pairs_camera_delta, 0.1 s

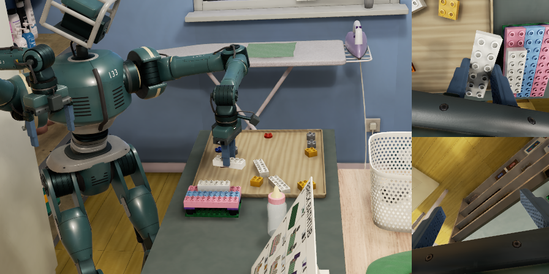R -405 -8 1647, 7 92 39, 62 -35 70, 110. L 71 68 1899, 7 91 41, -43 39 -81, 30. Base. Camera 945, -7 -91 -40

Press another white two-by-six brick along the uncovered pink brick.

R: position x=+0 y=+0 z=+0 rotation rx=+0.0 ry=+0.0 rz=+0.0 | L: position x=-27 y=+22 z=-51 rotation rx=-1.0 ry=-7.1 rz=-3.0 grip=-11 | base forward=+0 left=+0 turn_left=+0.0
